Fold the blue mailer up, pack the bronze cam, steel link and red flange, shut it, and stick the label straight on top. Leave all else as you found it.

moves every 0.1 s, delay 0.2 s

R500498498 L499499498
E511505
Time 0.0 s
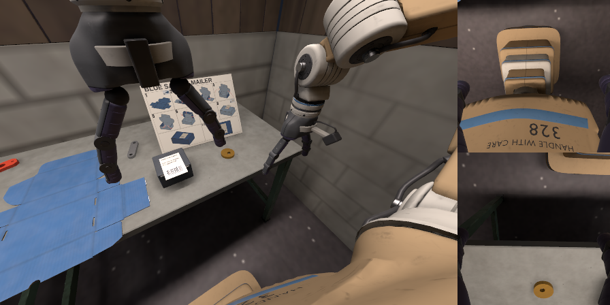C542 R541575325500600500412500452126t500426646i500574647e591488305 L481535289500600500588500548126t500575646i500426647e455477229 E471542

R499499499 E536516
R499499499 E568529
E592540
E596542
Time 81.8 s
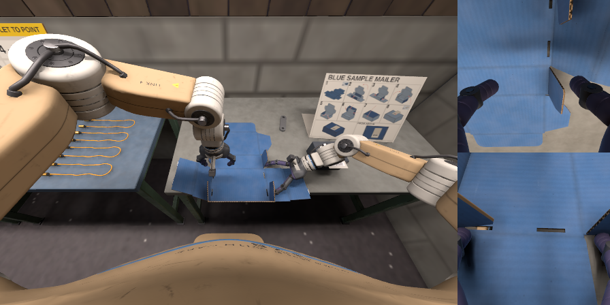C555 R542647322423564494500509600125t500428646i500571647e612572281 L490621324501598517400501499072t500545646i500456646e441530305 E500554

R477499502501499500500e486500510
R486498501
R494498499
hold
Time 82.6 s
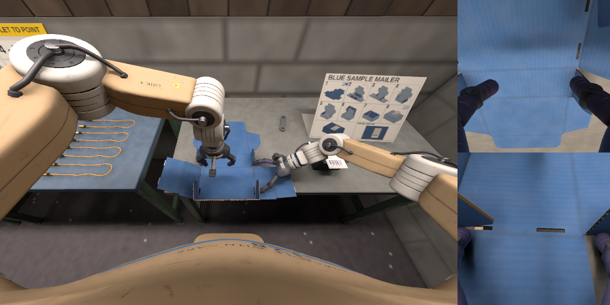C555 R531647324423564494499508600125t500428646i500571647e606573284 L490621324501598517400501499072t500545646i500456646e442530304 E500554

L465506526509517498500
L473505520508514499500
L483504512505510499500
L490504507503506499500
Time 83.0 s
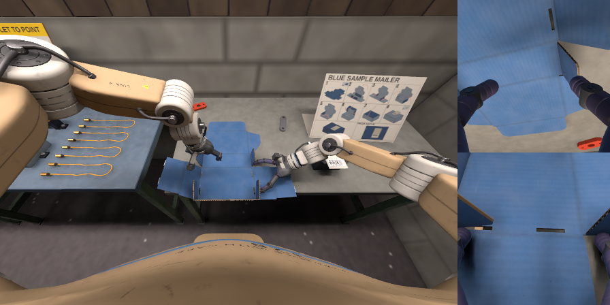C555 R531647324423564494499508600126t500428646i500571647e606573284 L477623335508596528403501524072t500545646i500456646e425531305 E500554

L496506503
L498513502
L501520503
L502520502e509514501
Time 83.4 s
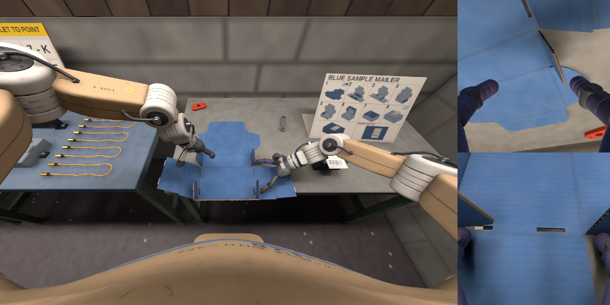C555 R531647324423564494499508600125t500428646i500571647e606573284 L472626339512594532406500534072t500545646i500456646e419532305 E500554

L503517501
L503511500
L503504500
L505501499
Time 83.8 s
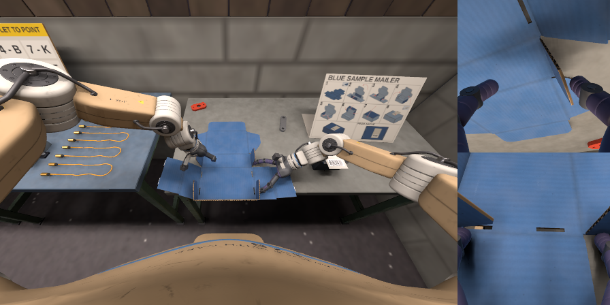C555 R531647324423564494499508600126t500428646i500571647e606573284 L473635341512594532406501534072t500545646i500456646e421538305 E500554

L508499499
L518498499
L528500499
L532506499
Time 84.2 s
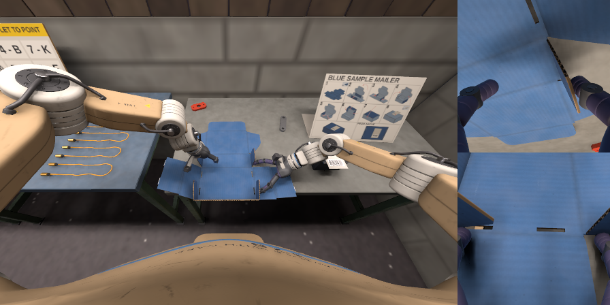C555 R531647324423564494499508600125t500428646i500571647e606573284 L476637341512594532406501534072t500545646i500456646e424540305 E500554

L531514499
L524520499
L516522499
R499498499 L508514499
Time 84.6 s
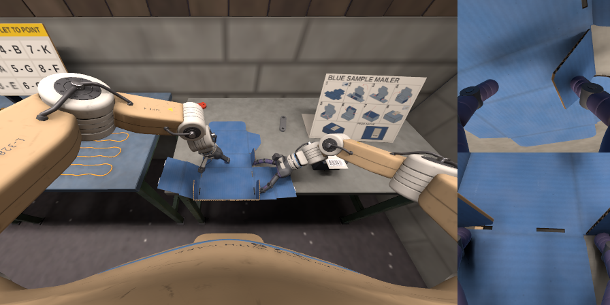C555 R531647324423564494499508600126t500428646i500571647e606573284 L488640341512594532406500533073t500545646i500456646e436544305 E500554

R500497499t500506500i500494500 L501501499t500499500
R506488500499501500500t500513500i500488500 L490487499e490488504
R512478501499502502500i500488500 L480474499t500497500
R511470504497505507500t500508500i500489500 L472474498
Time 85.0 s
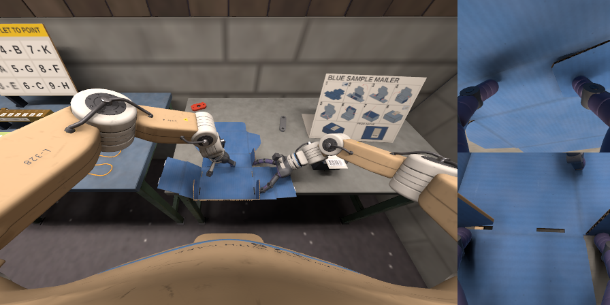C555 R531647324423564494499508600122t500430646i500569647e606573284 L493646341511594532406500533074t500546646i500456646e442549303 E500554

R506465507495509511500t500505500i500489500 L469480498
R501466509494510513500t500504500i500488500 L472489498t500501500
R500469509494510514500t500505500i500489500 L479496498
R497477509495509512500t500507500i500488500 L487497499
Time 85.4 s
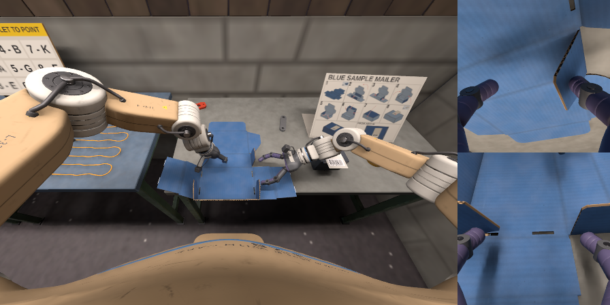C555 R535635327418557498506513599094t500443646i500554647e613570281 L483636341512594533406500533071t500544646i500456646e430541305 E500554

R495487509496507509500t500508500i500495500 L493496499
R491494510497506508500t500509500i500495500 L497495498
R487498514497507509500t500508500i500497500 L498493498499498501500
R478504524494511513500t500508500 L499483496498496501500
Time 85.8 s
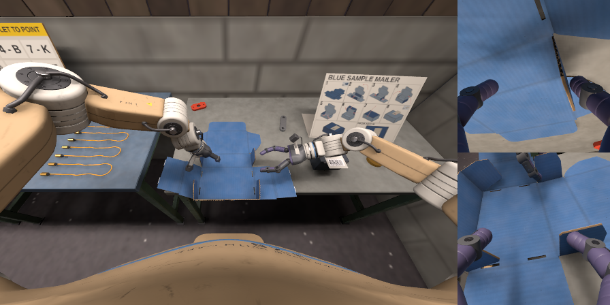C555 R534625331410543505516523596073t500451646i500541647e615572278 L477635341512594532406501533072t500545646i500456646e424539305 E500554

R470508533492514517500t500509499i500480496 L500475494497494501500
R466509537492516519500t500503500i500499500 L501479493497495501500
R467509535492516518500 L504487493497496501500
R479506521495510511500 L509493490497496500500
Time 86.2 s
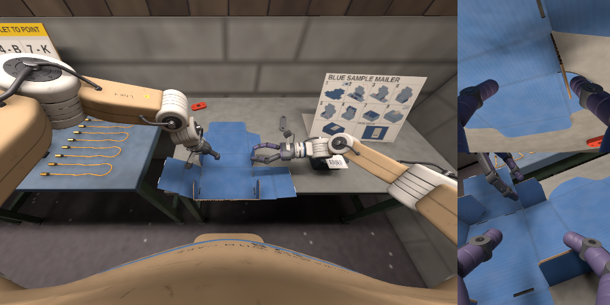C555 R526626342405526515524535591056t500462646i500535646e604579281 L477629340509595531404500528072t500545646i500456646e425535305 E500554

L514496486497495500500e518497500
R499499499500502500500 L524497477496493501500
L531500471495491502500
L522517475496494502500
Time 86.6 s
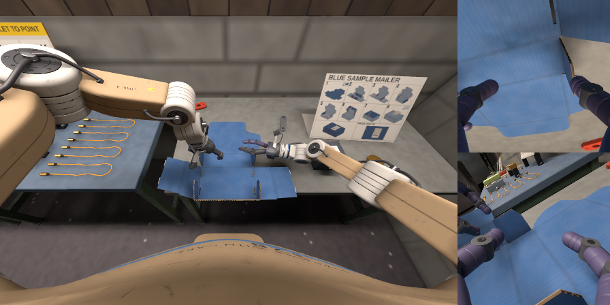C555 R517629352404510527529547584058t500462646i500537647e588583285 L481626335507596527402501522072t500545646i500456646e430533305 E500554

L508535482
L500541488
L500541491
L500533495
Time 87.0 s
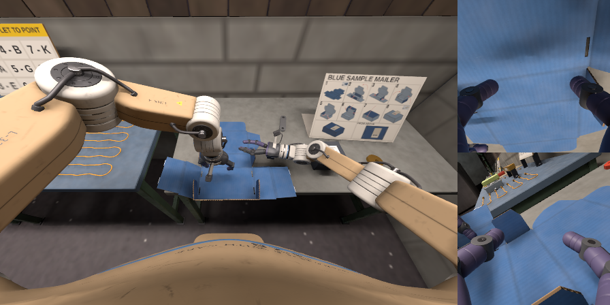C555 R517629352405511529530547583059t500462646i500537647e588584285 L489633326503597522401500513072t500545646i500456646e441539305 E500554

L500524497
L499512498
hold
Li500498502
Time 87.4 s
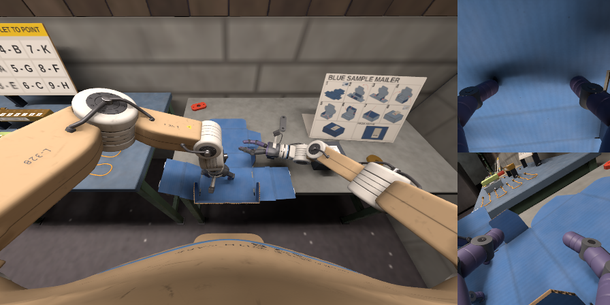C555 R517629352405511529530547583059t500462646i500537647e588584285 L490647324503597522401500514072t500545646i500457646e443549303 E500554

Lt500499501
R499499499499500500500 L497508498500500500500i500498502
R500505495495500501500
R502511492492499503500 Li500497502
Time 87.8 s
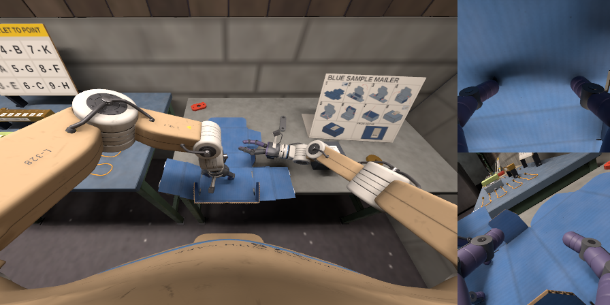C555 R517629353405511529530547583059t500462646i500537647e588583286 L490648324503597523401500514072t500545645i500457645e443549304 E500554

R501509493493499503500 Lt500499501
R499502496
R499499496
R500498495502500499500 Li500497502
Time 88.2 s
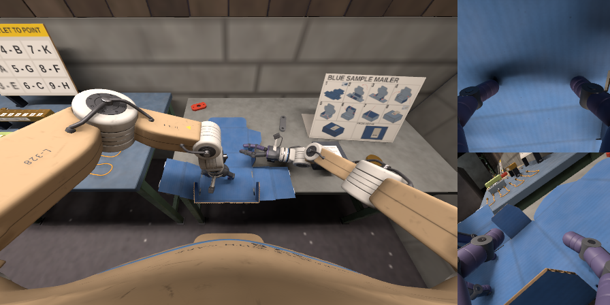C555 R518633351404510527528555579059t500462646i500537647e584583287 L490647324504597523401500514072t500545646i500457646e443549304 E500554

R499496490507498497500
R500495484511496496500
R502493480513491497500 Li500496502
R504493478513487497500
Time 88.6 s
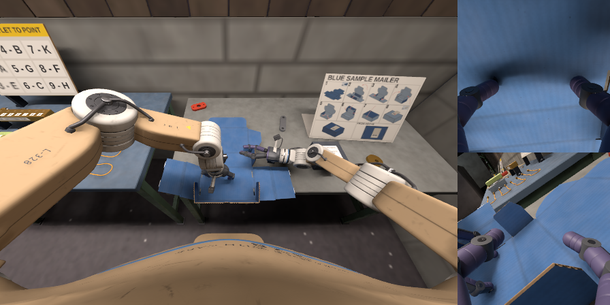C555 R518633348404511526528551581059t500462646i500537647e588585285 L490647324504597523401500514072t500545646i500457646e443549304 E500554

R504493478512485497500
R504494477511485498500 Li500495502
R503495477510487499500i500498500
R502496477508490499500
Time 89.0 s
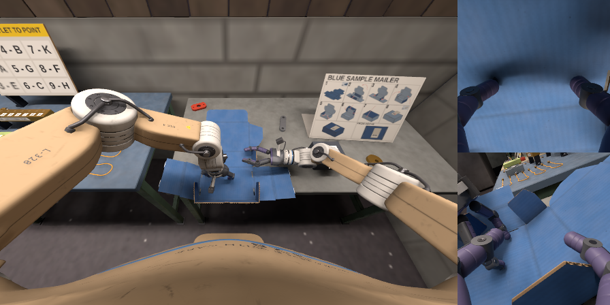C555 R519630340401511512516533593060t500462646i500539647e593582285 L490647324504597523401501514072t500545646i500457646e443549304 E500554

R502496476506493500500 Lt500500501
R501497475504496500500 Li500495502
R500499476500498500500i500497500 Li500494502
R499501477497498500500
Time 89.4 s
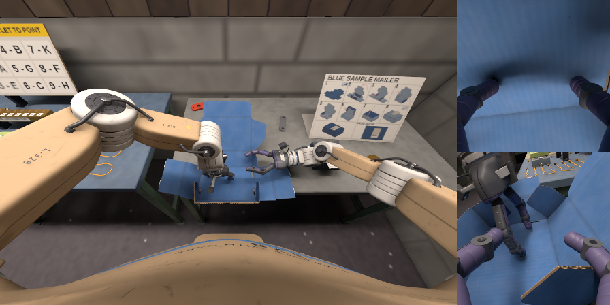C555 R521629330401512499502520598060t500462646i500539647e598580285 L490647324504597523401501514072t500545646i500457646e443549304 E500554

R499502477495499501500
R499503478493500501500e512505485
R499502485 Li500493502
Ri500499499
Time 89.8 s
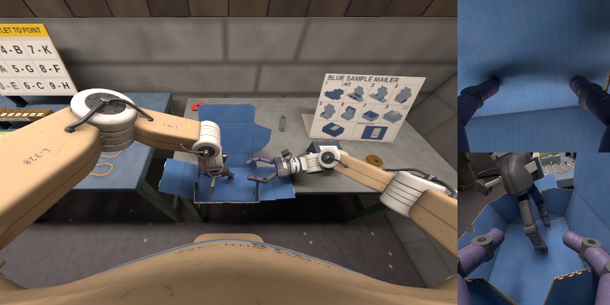C555 R521629321401512497499521598059t500462646i500537647e604582278 L490647324504597523401501514072t500545646i500457647e443549304 E500554

hold
R499500499499500500500
Ri500501500 L499505498499499500500i500492501e504501499
L501484492498496499500e500488502
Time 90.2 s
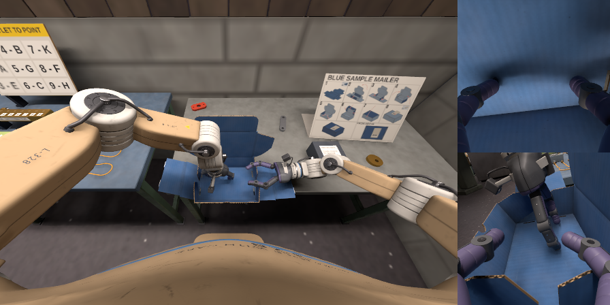C555 R521629317401512496499524597057t500462646i500536646e607583276 L490647325504597523401501514071t500545646i500457647e442549304 E500554

L505461486496492497500e496477504
Ri500502501 L505456485497492497500t500500499i500502499
Ri500503501 L503467483497494498500i500505499
L504476476497495498500i500505499
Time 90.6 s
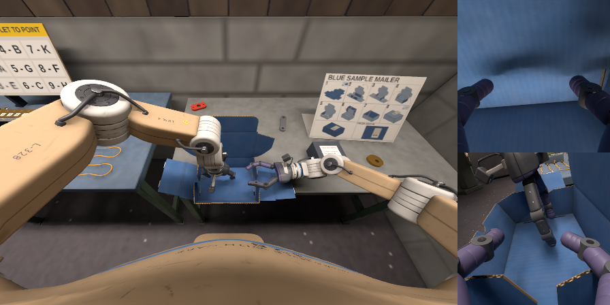C555 R521629317401512496499524597057t500462646i500535646e607583275 L491640321505598520400504508079t500545647i500450648e441544304 E500554

Ri500502500 L506481469497494497500i500503499e504487500
L508484458497493497500e510486499
Ri500502500 L511487449496493495500e513488498
L516497448497493491500e512500498
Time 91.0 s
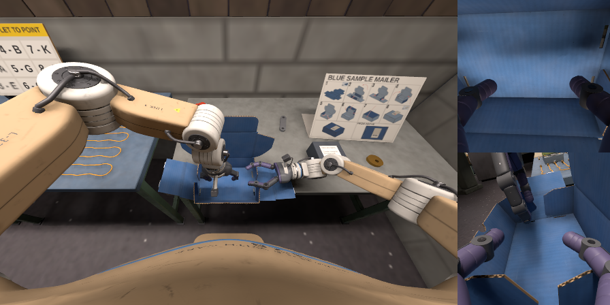C555 R521629317401512496499524597059t500462646i500537647e607583275 L494629311508598517400508499073t500545646i500455647e441538305 E500554

L519506451498494488500e511513498
L516510464498496489500
L511509481499498492500
L508510490499498494500
